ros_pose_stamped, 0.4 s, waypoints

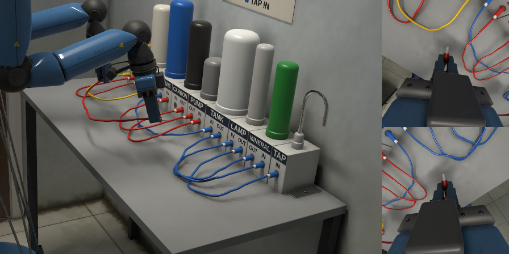R 428 -238 127, 23 -14 -96, -51 -86 0, 13. L 434 107 126, 22 12 -97, 48 -88 0, 12. Base. Camera -262 -1460 684, 51 77 -38, 85 -52 9
right_pose: {position: {x: 0.4276, y: -0.2376, z: 0.1270}, orientation: {x: 0.956, y: -0.259, z: 0.129, w: 0.036}}
right_gripper: {position: 0.0125}
left_pose: {position: {x: 0.4339, y: 0.1066, z: 0.1259}, orientation: {x: -0.961, y: -0.244, z: -0.125, w: 0.033}}
left_gripper: {position: 0.0123}
base: {forward: 0.0000, left: 0.0000, turn_left: 0.000}

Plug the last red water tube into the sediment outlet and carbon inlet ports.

right_pose: {position: {x: 0.4749, y: -0.1030, z: 0.1166}, orientation: {x: 0.987, y: -0.094, z: 0.133, w: 0.013}}
right_gripper: {position: 0.0005}
left_pose: {position: {x: 0.4758, y: 0.1552, z: 0.1159}, orientation: {x: -0.987, y: -0.089, z: -0.130, w: 0.014}}
left_gripper: {position: 0.0005}
base: {forward: 0.0001, left: -0.0001, turn_left: 0.000}
